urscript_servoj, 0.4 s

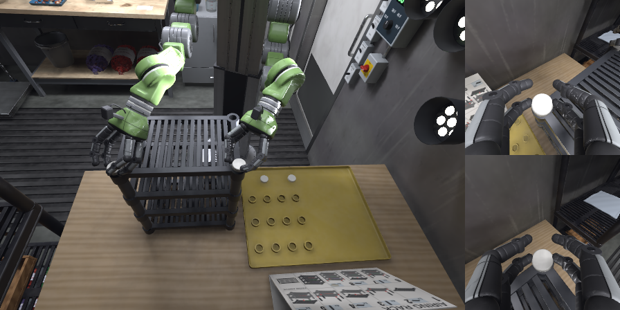R joints -17 53 33 24 131 75 -78, 858 -63 449, 79 -19 -59, -24 -97 0, 30, tips 18 -23 146, 18 23 147, -18 23 146, -18 -24 147. L joints 11 15 57 60 52 -98 100, 736 233 449, 78 -22 -59, -27 -96 0, 31, tips 18 24 146, 18 -23 146, -18 -23 147, -18 23 147. Torso joints 835. Base. Camera 1095 300 947, -60 -14 -79, -31 95 7
servoj([-0.3053, 0.9306, 0.5839, 0.4119, 2.2907, 1.3024, -1.3578]) # right
rq_move(194) # right
set_thumb([0.018, -0.023, 0.146]) # right
set_index([0.018, 0.023, 0.147]) # right
set_middle([-0.018, 0.023, 0.146]) # right
set_ring([-0.018, -0.024, 0.147]) # right
servoj([0.1965, 0.2578, 1.0015, 1.0471, 0.9076, -1.7124, 1.7446]) # left
rq_move(193) # left
set_thumb([0.018, 0.024, 0.146]) # left
set_index([0.018, -0.023, 0.146]) # left
set_middle([-0.018, -0.023, 0.147]) # left
set_ring([-0.018, 0.023, 0.147]) # left
set_torso([0.835])
set_base([0.000, 0.000, 0.0000])

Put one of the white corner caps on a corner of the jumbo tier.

servoj([-0.3056, 0.9170, 0.5844, 0.4186, 2.2916, 1.2949, -1.3512]) # right
rq_move(191) # right
set_thumb([0.018, -0.024, 0.146]) # right
set_index([0.018, 0.024, 0.147]) # right
set_middle([-0.018, 0.005, 0.140]) # right
set_ring([-0.018, -0.006, 0.141]) # right
servoj([0.1976, 0.2465, 0.9957, 1.0536, 0.9034, -1.7000, 1.7345]) # left
rq_move(190) # left
set_index([0.018, -0.024, 0.146]) # left
set_middle([-0.018, -0.006, 0.141]) # left
set_ring([-0.018, 0.006, 0.140]) # left
set_base([0.000, 0.000, -0.0004])
